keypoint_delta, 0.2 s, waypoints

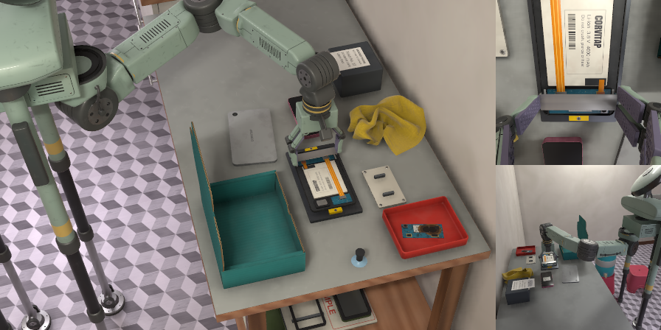R 100 1263 1203, 0 100 0, -98 0 -21, 96. Base. Camera 1303, -3 73 68, 100 5 0

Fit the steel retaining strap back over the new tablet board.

R500501500492500498508500501 B500500500
